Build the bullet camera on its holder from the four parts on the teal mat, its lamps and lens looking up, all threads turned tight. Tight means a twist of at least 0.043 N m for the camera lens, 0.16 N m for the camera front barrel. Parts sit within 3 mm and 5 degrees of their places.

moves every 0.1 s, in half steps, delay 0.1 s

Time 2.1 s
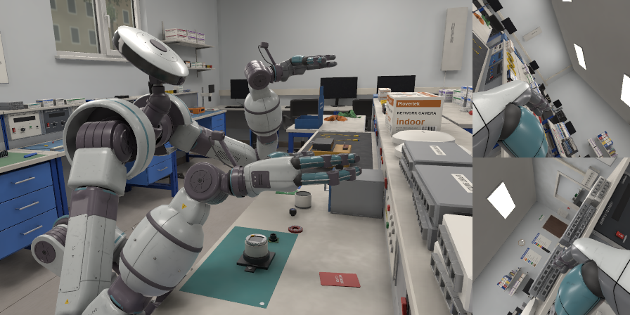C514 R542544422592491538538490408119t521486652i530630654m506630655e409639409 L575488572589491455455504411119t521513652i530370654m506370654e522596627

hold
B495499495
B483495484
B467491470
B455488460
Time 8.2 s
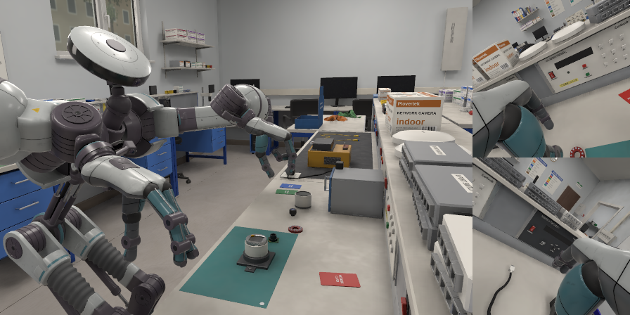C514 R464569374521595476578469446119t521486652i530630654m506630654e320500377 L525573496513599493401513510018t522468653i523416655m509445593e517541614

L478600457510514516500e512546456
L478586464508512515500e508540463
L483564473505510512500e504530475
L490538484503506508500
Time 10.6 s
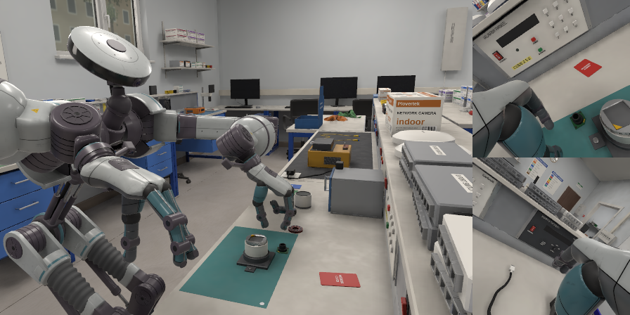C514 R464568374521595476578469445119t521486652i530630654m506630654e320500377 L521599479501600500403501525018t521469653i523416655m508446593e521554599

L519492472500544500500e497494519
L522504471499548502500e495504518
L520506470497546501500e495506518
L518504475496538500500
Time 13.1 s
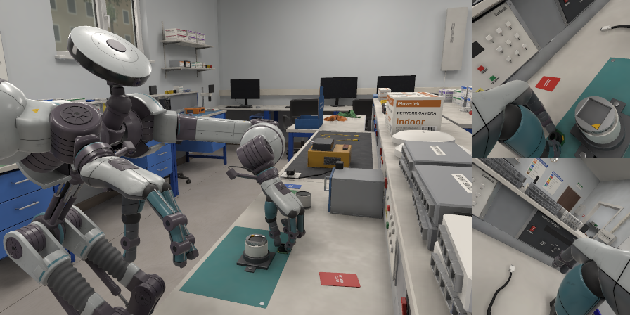C514 R464568374521595476578469445119t521486652i530630654m506630654e320500377 L525608464500600500427500568005t522460654i524424655m509446593e520558599

Lt500495498i501506498m500500497
Lt501494498m500501496
Lt500492498i501507498m500501496
Lm500500496
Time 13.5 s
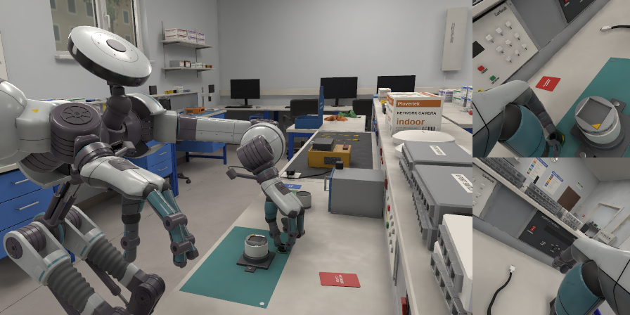C514 R464568374521595476578469445119t521486652i530630654m506630654e320500377 L525608464500600500427500568004t522460653i524426655m509446590e520558599

Lm500500496
Lm500500496
hold
L500498500m500500496
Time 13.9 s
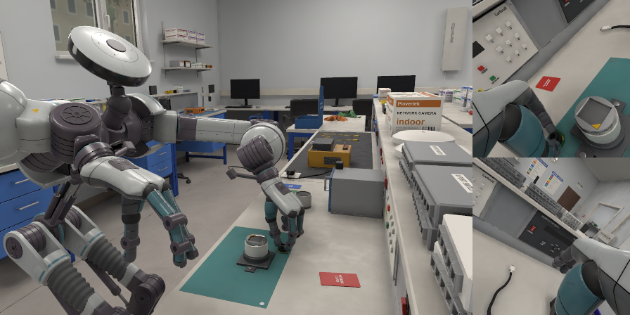C514 R464568374521595476578469445119t521486652i530630654m506630654e320500377 L525608464500600500427500568003t521459653i524426655m509446585e520558599

L500484500
L500466500
L498444499500506500500t501493498m500499498
L497430496499514497500e503460504
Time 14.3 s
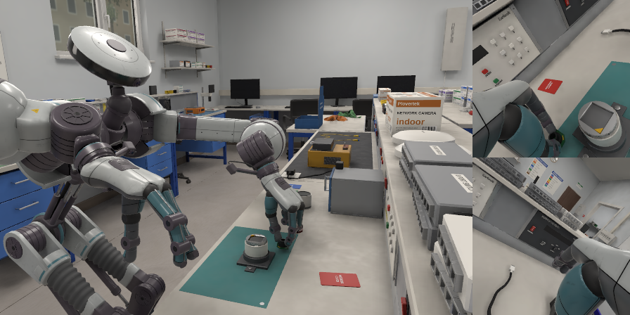C514 R464568374521595476578469445119t521486652i530630654m506630654e320500377 L525601464500600500428500569003t521459653i524426655m509446582e520555599

L490436493497530496500e501464512
L485450490494548495500e497478523
L481462488495558493500
L484464487496560491500
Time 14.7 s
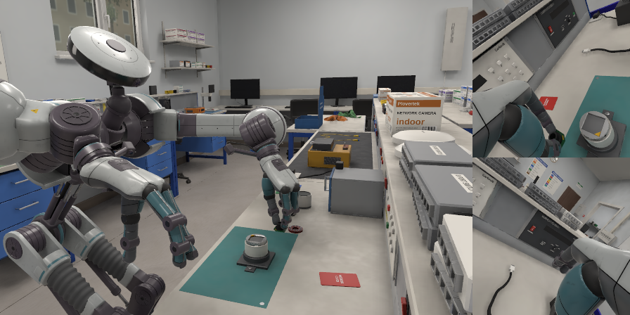C514 R464568374521595476578469445119t521486652i530630654m506630654e320500377 L523591463504600497448504585003t521459653i524426655m509445581e520550601

L483470484495562493500
L483478484497562494500
L482484486498562495500
L482486484502562496500e505500478
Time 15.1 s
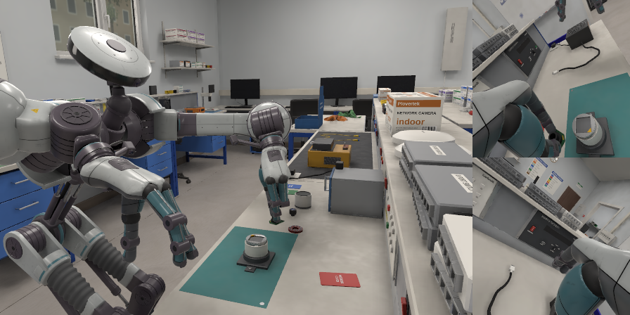C514 R464568374521595476578469445119t521486652i530630654m506630654e320500377 L518585459508599493497508600003t521459653i524426655m509445581e520549602

L482490482504562500500e507502465
L484494483506562501500
L484502483507562504500
L484506483508562506500
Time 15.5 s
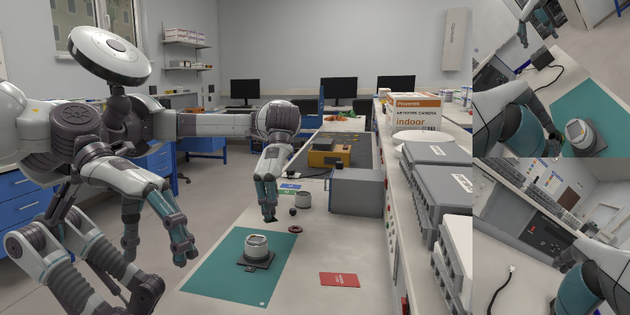C514 R464568374521595476578469445119t521486652i530630654m506630654e320500377 L515583456506600493542504591003t522459653i524426655m509445581e522551593

L484508483510560507500
L486508484508556506500e503510425
L489516487506542505500
L492520494505526503500
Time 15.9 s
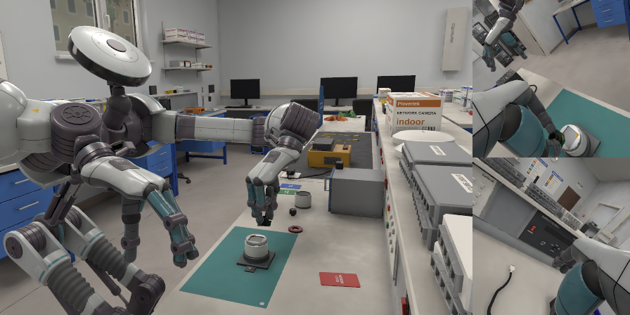C514 R464568374521595476578469445119t521486652i530630654m506630654e321500377 L511585453500600497573502568003t522459653i524426655m509445581e522554578

L496516498504512502500
L498506499
hold
hold
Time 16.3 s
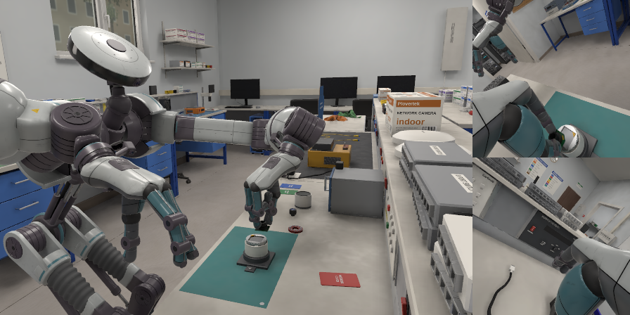C514 R464568374521595476578469445119t521486652i530630654m506630654e320500377 L511587453499600499577502564003t522459653i524426655m509445581e522556576

L492508498505504503500
L486518497511506506500
L483524498515506506500
L485522499515506506500
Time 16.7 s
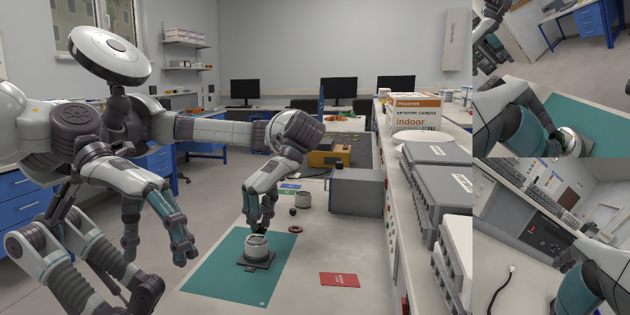C514 R464568374521595476578469445119t521486652i530630654m506630654e320500377 L508590453496600505579500561003t522459653i524426655m509445581e522556572

L490516497509504505500
L496514498
L500512500
L500510500
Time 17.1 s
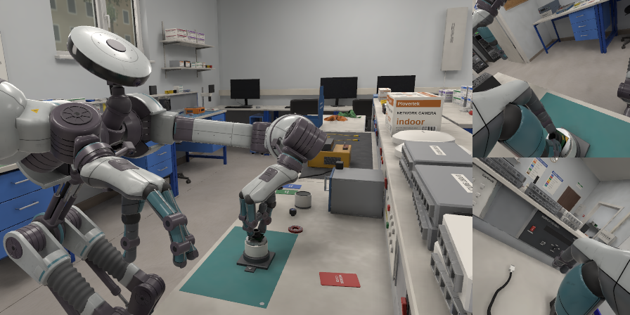C514 R464568374521595476578469445119t521486652i530630654m506630654e320500377 L507593452494599509580499560003t522459653i524426655m509445581e522558569

hold
L499502497
L502502496498500499500
L502502496496500498500
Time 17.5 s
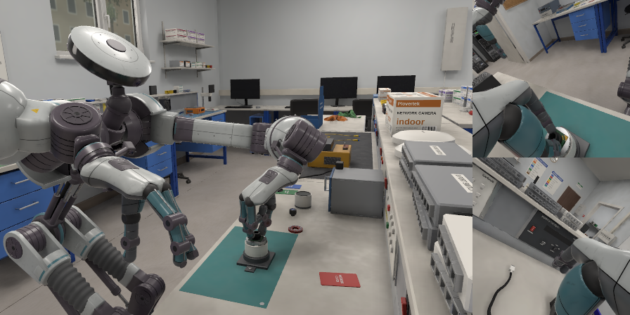C514 R464568374521595476578469445119t521486652i530630654m506630654e320500377 L507594452494599509580499560003t522459653i524426655m509445581e522558569

L500502500493500496500e501498516
L498502504488500493500
L497504505488500493500
L499504506490500497500
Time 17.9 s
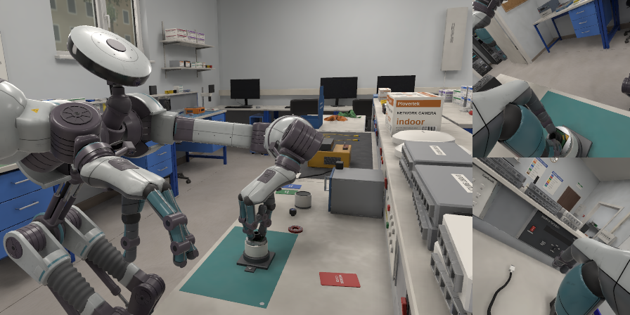C514 R464568374521595476578469445119t521486652i530630654m506630654e320500377 L507594452498600502580500560004t522459653i524426655m509445581e522559573

hold
hold
hold
Lt500497499i500503499
L500500500t500499500i500500501
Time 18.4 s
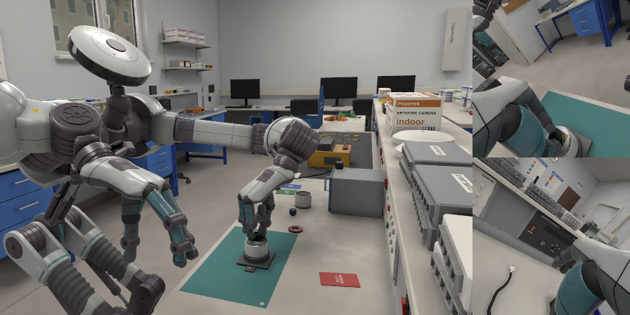C514 R464568374521595476578469445119t521486652i530630654m506630654e320500377 L507594452498600500580502560004t522460653i524425655m509445581e522560575

Lt500501500i500499500
hold
Lt500501500i500499499
L500496500t500501500
L501484498t500505500i499494500m500500501
L504470497t500509500i499492500m500500503
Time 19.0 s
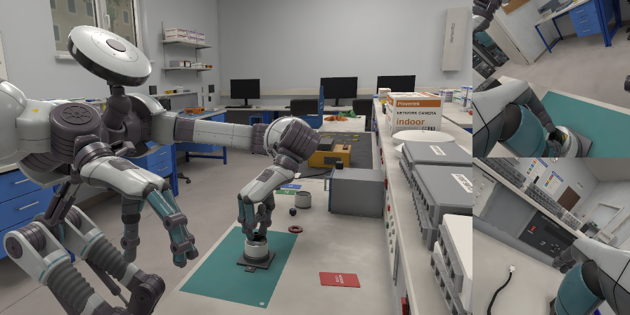C514 R464568374521595476578469445119t521486652i530630654m506630654e320500377 L507594452498600500580502560007t522461653i524423655m509445581e522559574

L514460491t500507500m500503505
L520460488m500501508
L515474492e502478488
L506490497m500499505
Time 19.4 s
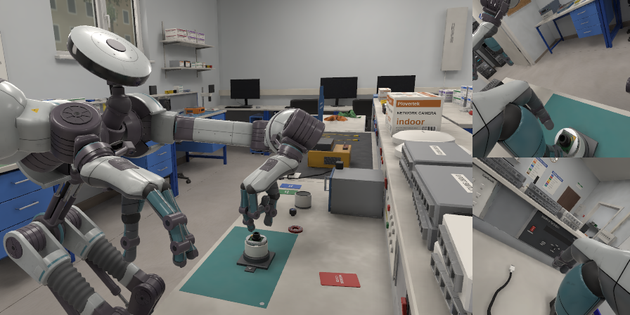C514 R464568374521595476578469445119t521486652i530630654m506630654e320500377 L509587451498600500580502560017t521469653i523416655m509447586e522556572

hold
Lm500500503
Lm500499502
Lt500504501i499493501
Lt499518502i498479502
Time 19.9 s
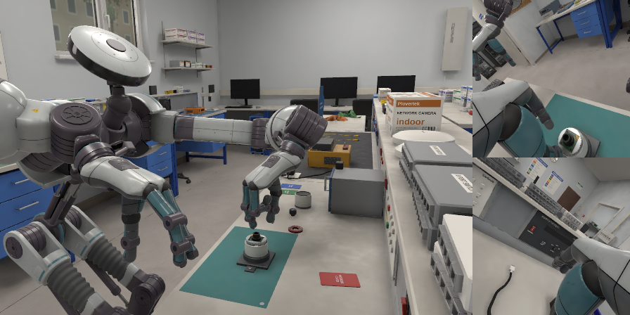C514 R464568374521595476578469445119t521486652i530630654m506630654e320500377 L510585451498600500580502560018t521469653i523415655m509446592e522554572

Lt500529502i499469501
Lt500539498i500463497
Lt501529497
Lt500518496
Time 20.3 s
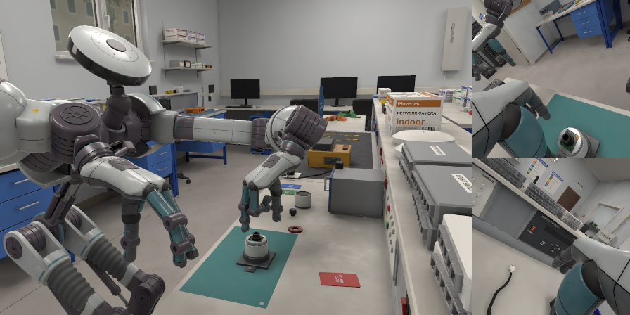C514 R464568374521595476578469445119t521486652i530630654m506630654e320500377 L510585451498600500580502560061t521496656i521384656m509445592e522554572

Li500496499
hold
Lt500501500
L501500503498498499500t500493501i500501500
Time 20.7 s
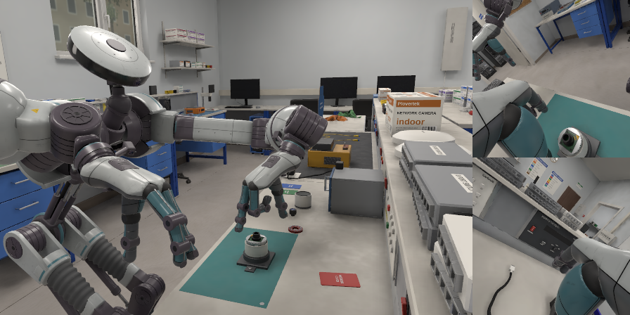C514 R464568374521595476578469445119t521486652i530630654m506630654e320500377 L510585451498600500580502560085t521514652i522371653m509445592e522554572

L505496512494490495500t500489502i500504502
L510492523490480488500t500487502i499508502
L516486538482468482500t500488500i500510501
L520484549474458480500t500489500i500510501
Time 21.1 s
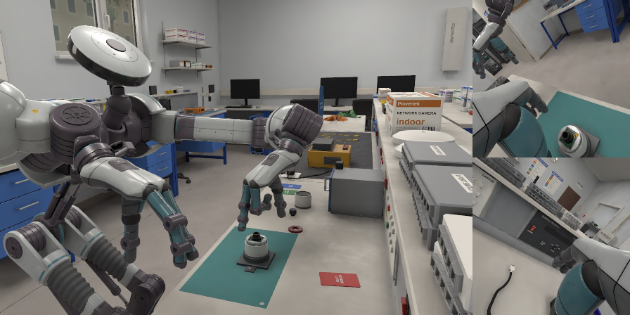C514 R464569374521595476578469445119t521486652i530630654m506630654e320500377 L512584453504600495573500568071t521503654i521378655m509445593e522554583

L524482558472452481500t500491499i500508499e484496634
R500500500500500500500 L526484561472450485500t500492500i500508499e476496632
L528488562473448491500t501492497i500510500
L530492563477446497500t501490490i500510496
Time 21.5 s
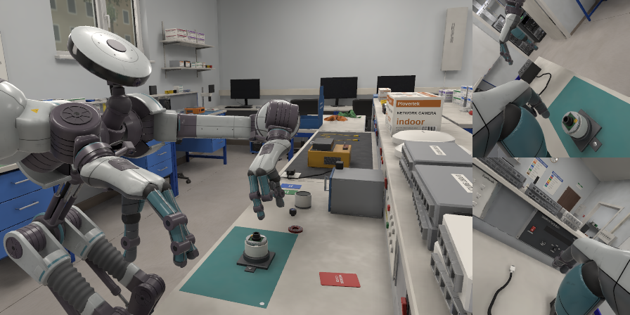C514 R464568374522595476578469446119t521486652i530630654m506630654e320500378 L517581463520596482549506587055t521492653i521388655m509445593e520553605

L533496562480446503500t502489485i501511491
L535498562483444507500t500497494i501509488
L535504562486444509500t500499496i501504492
L534508561489444512500t500499497e469508563
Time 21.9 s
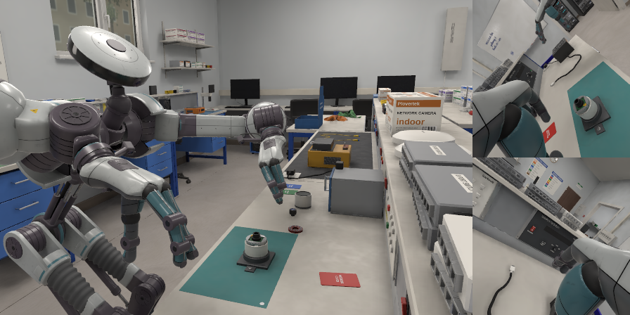C514 R464568374522595476578468446119t521486652i530630654m506630654e320500378 L525580476527594477511520597035t523480641i522402646m509445593e512555626

L535520559493444517500t500498496i501501496
L536534557499446520500t501498497
L537550554503448524500
L535560550507450526500t500500499
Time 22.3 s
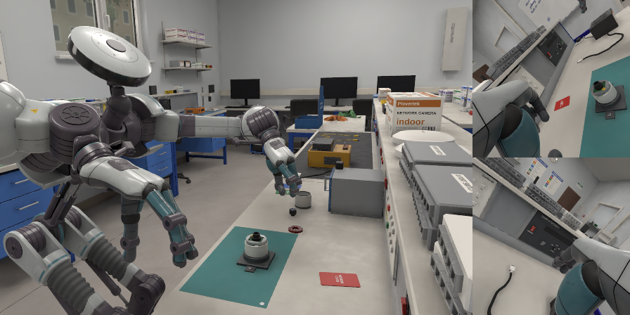C514 R464568374522595476578469445119t521486652i530630654m506630654e320500378 L532584489524596483468524592034t523479639i524405640m509445593e507558637

L533568545510454528500
L530568541513458527500e503508490
L526556532514466521500
L517540523510476515500
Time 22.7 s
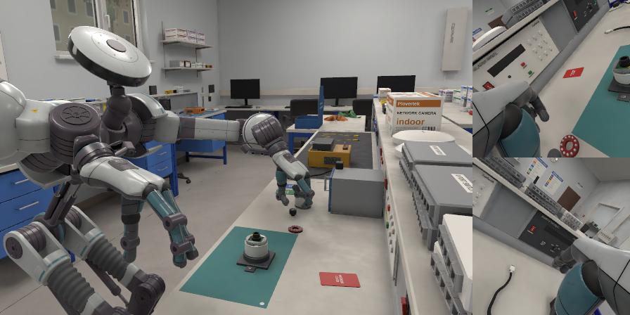C514 R464568374522595476578469445119t521486652i530630654m506630654e320500377 L540599501506600495433508573033t523479638i524405639m509445593e506562637

L508522511507488508500
hold
hold
L495514484
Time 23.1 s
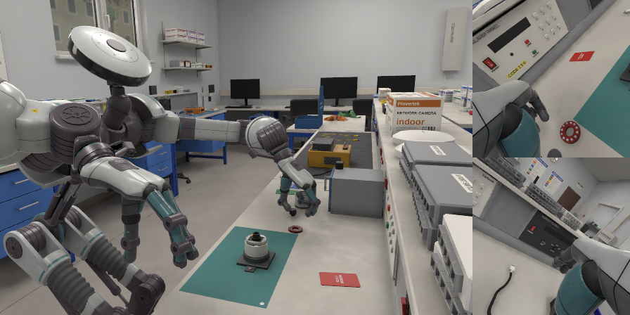C514 R464569374522595476578469445119t521486652i530630654m506630654e320500377 L541603503501600499427501568033t523479638i524405639m509445592e506563636

L490530468
L491542466
L494544477
L495540488
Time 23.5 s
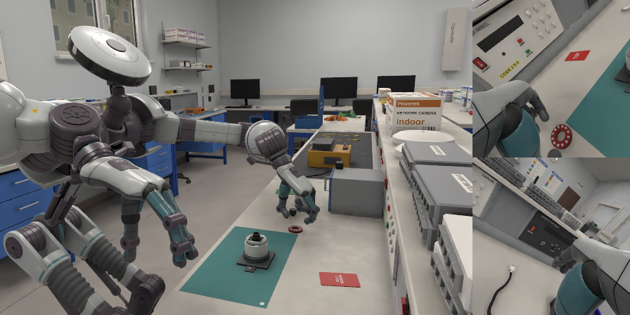C514 R464569374521595476578469445119t521486652i530630654m506630654e320500377 L540610498501600500427501568033t523479638i524405639m509445593e508567631

L497532496e499510497
L500516500
hold
hold
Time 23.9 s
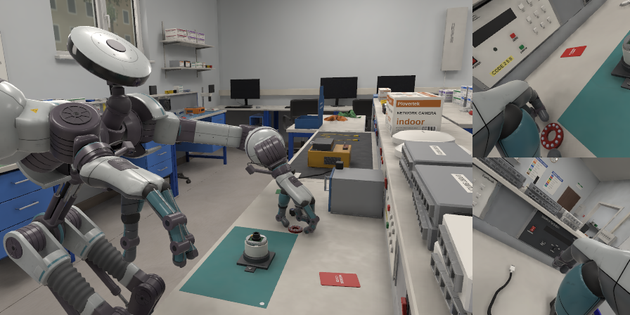C514 R464568374522595476578468445119t521486652i530630654m506630654e320500378 L539614497502600499427502568033t523479637i524405639m509445592e508568631

hold
R502500501 Lt501498498i500502498
Lt501495496i501505496
hold
Li501505498
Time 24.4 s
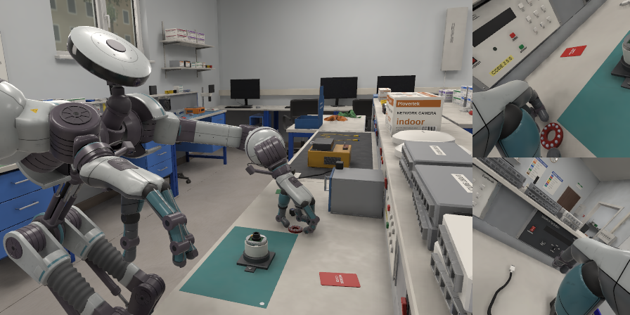C514 R464568374522595476578469445119t521486652i530630654m506630654e320500377 L539614497501600499427501568030t524477635i524407637m509445593e508568631

R500500500 Lt500498499i500504500
Li500505501
Lt500498500i500504500
L500502500t500495500i500505500
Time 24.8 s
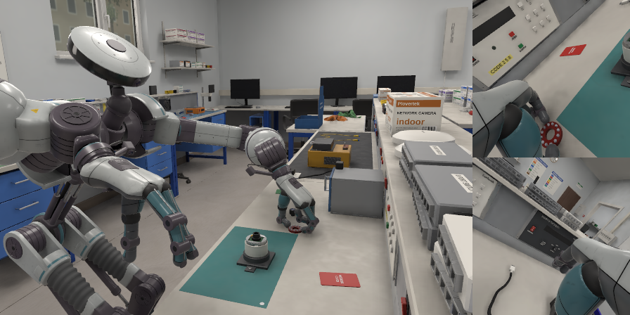C514 R464568374522595476578469445119t521486652i530630654m506630654e320500377 L539615497501600499427501568023t524473633i525413635m509445592e508569631

Lt500497500i500502500
Lt500499500
Lt501498499i501503499m500501496
hold
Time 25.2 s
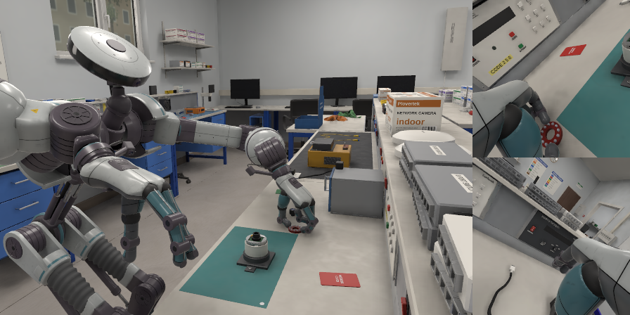C514 R464568374522595476578469445119t521486652i530630654m506630654e320500377 L539615497501600499427501568022t524472633i525414635m509445592e508569631

Lt501497499i501504499
Lm500500496
Lm500500496
L500502500m500500496
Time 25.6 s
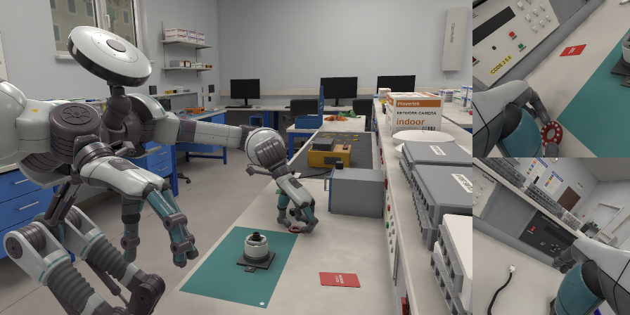C514 R464568374522595476578469445119t521486652i530630654m506630654e320500377 L539615497501600499427501568020t524471633i526414635m509446588e508569631

L500494500m500500496
L500484500
L500472500
L499462497m500499498
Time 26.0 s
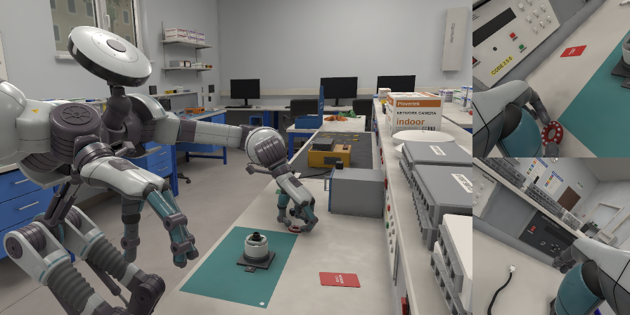C514 R464569374522595476578469445119t521486652i530630654m506630654e320500377 L539613497501600499427501568020t524471633i526415635m509446583e508568631

L489446487496502495500
L476434472492506489500e509478491
L461432450487512482500e512484481
L444436430482516475500e514498473
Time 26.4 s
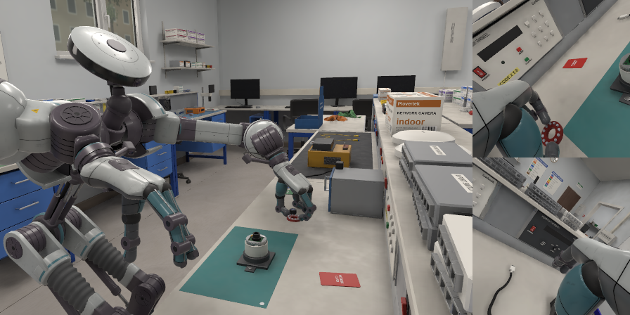C514 R464568374522595476578469445119t521486652i530630654m506630654e320500377 L536600493507600495429508570020t524470633i526415635m509445581e510564629

L435444418484520476500e519506456
L433452413489520483500e527502435
L432462406500520496500e537488409
L434474402511522508500t500499499i500503499m500500501e541474388
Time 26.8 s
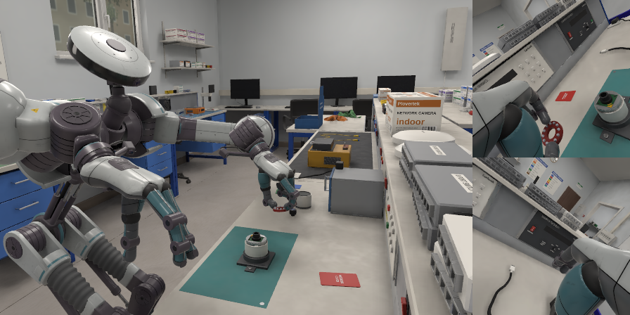C514 R464568374521595476578469445119t521486652i530630654m506630654e320500377 L523589475520597484442525578020t524470633i526415635m509445581e516563615

L438484402519522519500e537466377
L445502412523520526500i500504499e528474379
L463526438518514521500t500498499e514496413
L478546464510508512500m500500499e504516454
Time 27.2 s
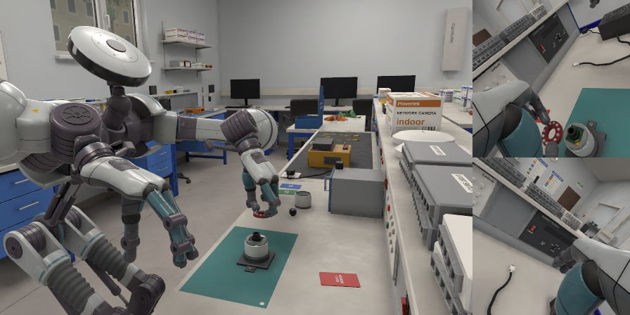C514 R464569374521595476578469445119t521486652i530630654m506630654e321500377 L510587457507600495451508587020t524470633i525415635m509445582e521558595

L491536486
L498512499499500502500t500499499
hold
Lt499500499i500503499m500500502
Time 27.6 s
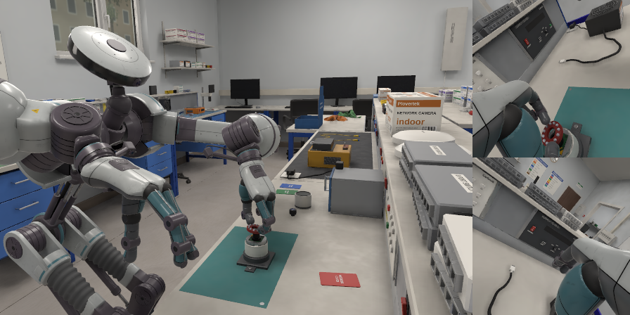C514 R464568374521595476578469445119t521486652i530630654m506630654e320500377 L507593453501600499454501589020t524470633i525415635m509445581e521560588

L500500500498500499500m500500503
L501502503489500494500
L501506507481500490500i500502499m500500502
L499508511478500486500
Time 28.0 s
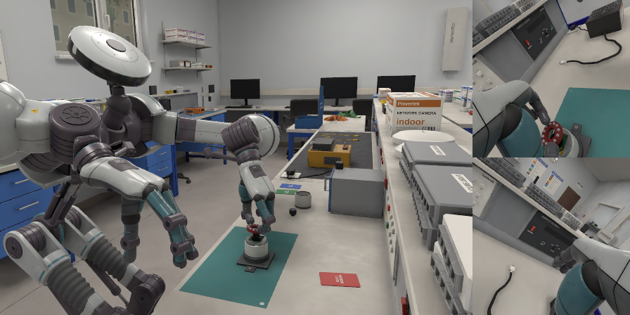C514 R464569374522595476578469445119t521486652i530630654m506630654e320500377 L507593453503600496454505589020t524471633i525415635m509445583e521562590

L500506509480500487500
L500508504486500493500
L500510500t501498499i501503499
L500510500m500500499
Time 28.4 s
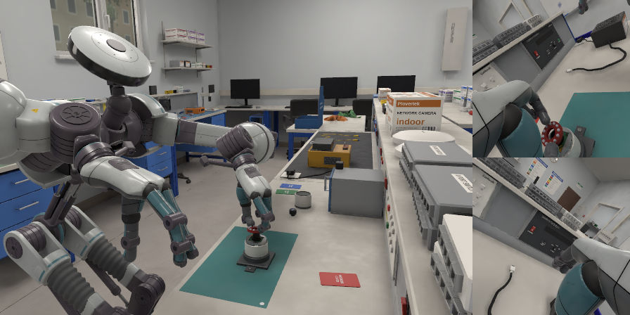C514 R464568374522595476578469446119t521486652i530630654m506630654e320500377 L508595454511598482455521587020t524471633i525415635m509445584e519568598

L500508500
L501506498
L502504496
L503504495504500502500
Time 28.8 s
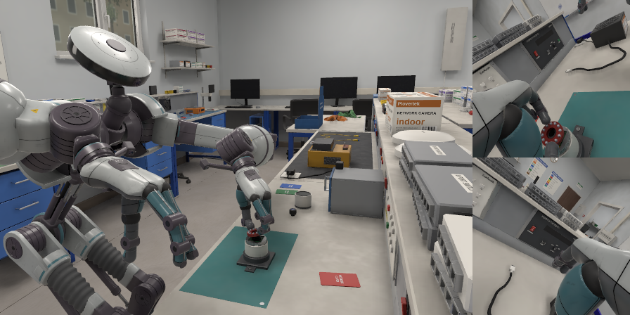C514 R464568374522595476578469445119t521486652i530630654m506630654e320500377 L508596454511598482455521587020t524470633i526415635m509445584e518570598

L503504495509500505500t500498499i500504499m500500499
L503502495514500507500
L502502496518500509500t500497499
L499504497516500508500m500500499
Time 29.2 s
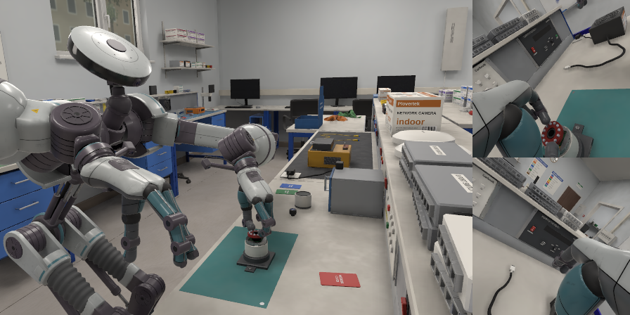C514 R464568374522595476578469445119t521486652i530630654m506630654e320500377 L508597453507599489455513588020t524470633i525415635m509445583e520566593

L500506500514500507500m500500498e507478479
L500506500
L500506500
L500506500
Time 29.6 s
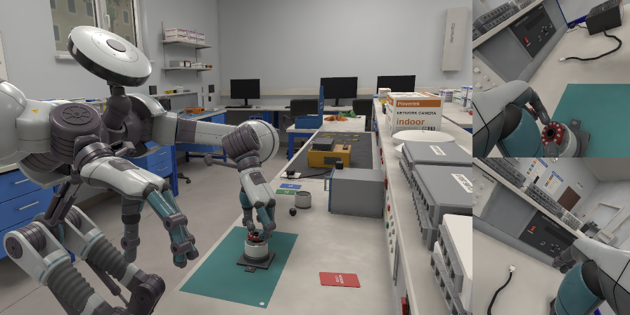C514 R464569374522595476578469445119t521486652i530630654m506630654e320500377 L508598453503600497454504589020t524470633i525415635m509445581e520564591

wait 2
L500504500t500498499i501503499
L500502500t500499500i500501500
Lt500501500i500499500
hold
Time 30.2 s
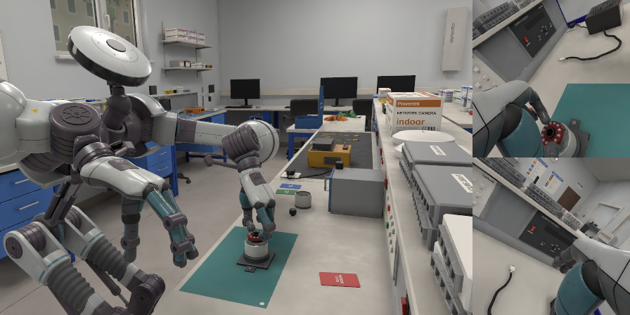C514 R464568374522595476578469445119t521486652i530630654m506630654e320500377 L508598453503600497454504589020t524470633i525415635m509445581e520564591

Lt500502500i500499500
L502498501i500498500
L503484504t500504500i499496500
L504464505t500506502i499493501m500501504
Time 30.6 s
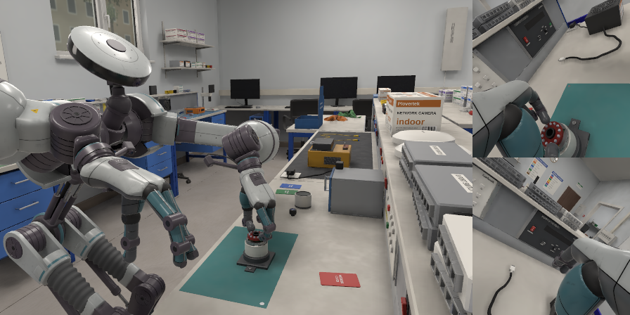C514 R464569374522595476578469445119t521486652i530630654m506630654e320500377 L508597454503600497454504589023t524472633i525412635m509445581e520564591

L510450512t499507505i498493504m500500507
L513448518t500504504m500501509
L510464515m500500507e502474510
Lt500500501m500500505
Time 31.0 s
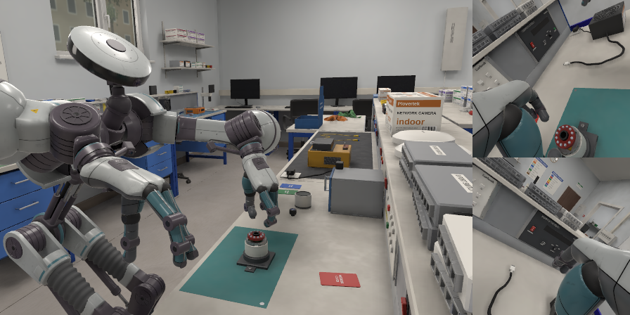C514 R464568374522595476578469445119t521486652i530630654m506630654e320500377 L510588456503600497454504589033t524479638i524405639m509446590e521558593

Lt499500500
Lt499500500
Lm500500501
L500500500t501503504i500497505m499500506
Lt501512512i502484513m498496525
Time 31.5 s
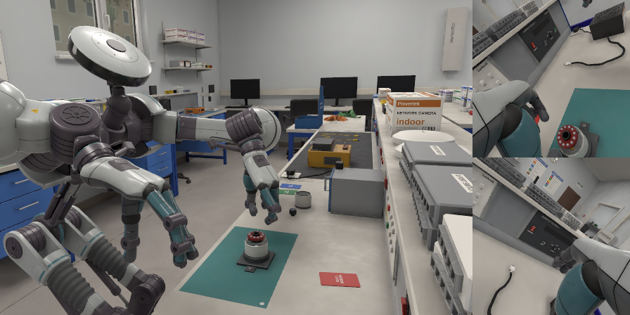C514 R464569374522595476578469445119t521486652i530630654m506630654e320500377 L510588456503600497454504589033t523479638i524405639m509446592e521558593

Lt502524515i506473515m498471551
Lt500528510i506475509m501434554
Lt500523503i507485502m502436536
Lt499511500i505496500m502455512
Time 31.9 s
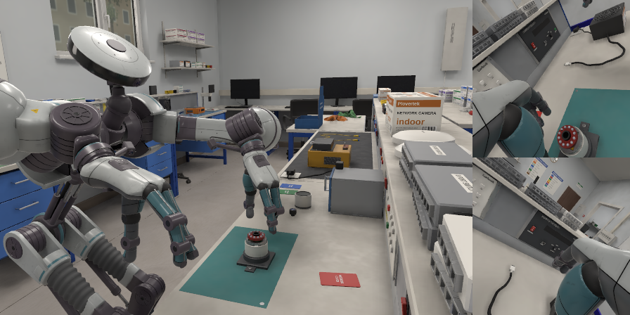C514 R464568374522595476578469445119t521486652i530630654m506630654e320500377 L510588456503600497454504589081t525501653i528379655m507421643e521558593

Lt498505499i504496499m501478500
Lt498502499i502496499
hold
hold
